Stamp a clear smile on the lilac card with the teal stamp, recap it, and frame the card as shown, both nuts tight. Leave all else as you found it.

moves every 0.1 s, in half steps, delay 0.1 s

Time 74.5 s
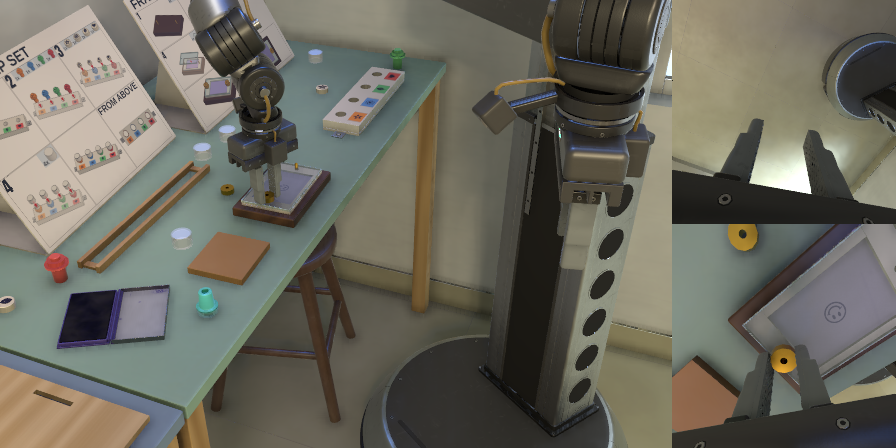C535 R466685537500600500581500559022e435581577 L551610395500600500518500598040e605515384

R500506500500618500500
R500506500500618500500
R500504500500620500500e504516513
R501504501500618500500
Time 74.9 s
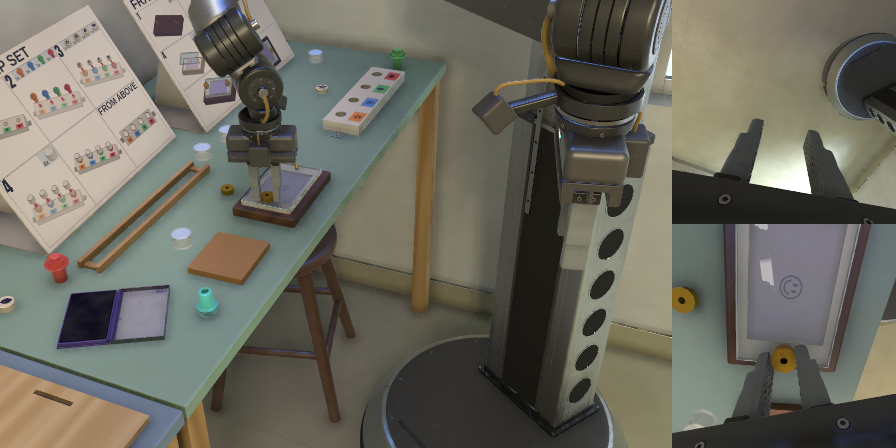C535 R466685537500600500599500485022e436584580 L551610395500600500518500598040e605515384

R501504501500618500500
R501504501500618500500
R501504501500620500500e507514510
R501504501500618500500
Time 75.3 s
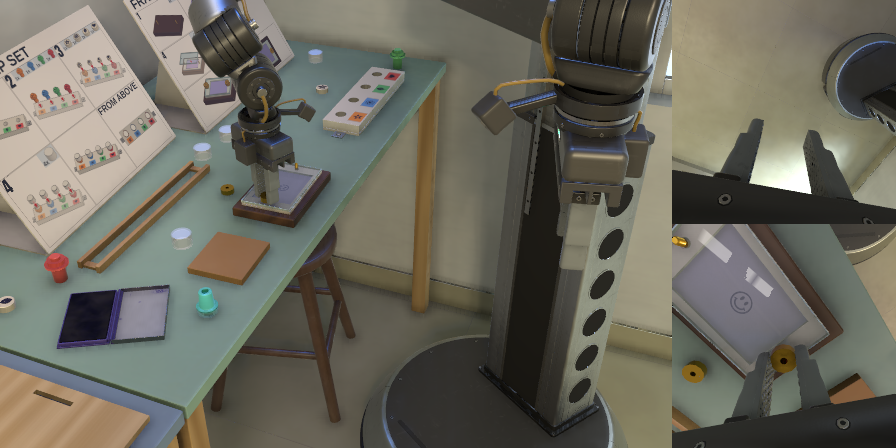C535 R466686537500600500559500419022e437587583 L550610395500600500518500598040e605515384

R503504500500618500500
R501504499500620500500
R501504499500620500500
R500504500500618500500e505512506
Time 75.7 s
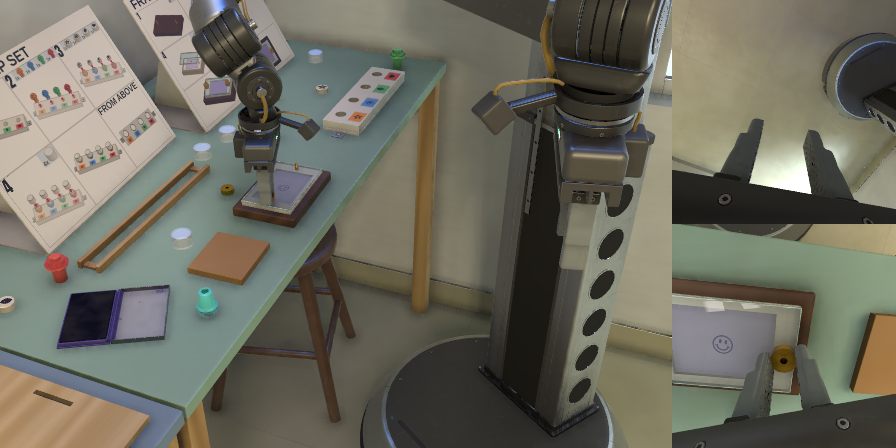C535 R466686537500600500485500401022e438590585 L550610395500600500518500598040e605515384

R500504500501618501500
R500504500501618501500
R500504500500620500500
R500504500500620500500
